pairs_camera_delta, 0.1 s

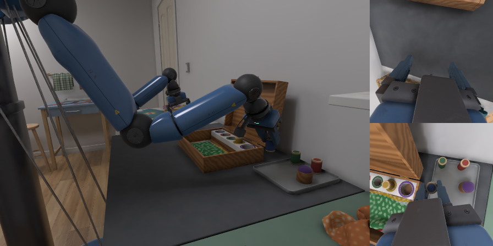R 283 51 683, 51 65 56, 64 15 -75, 29. L -15 -34 1098, 27 92 30, -92 34 -21, 94. Base. Camera 332, -4 -97 -24

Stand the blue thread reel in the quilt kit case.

R: position x=-21 y=-11 z=+6 rotation rx=+0.1 ry=+2.9 rz=+0.7 grip=-2 | L: position x=+0 y=+0 z=+0 | base forward=+0 left=+0 turn_left=+0.0
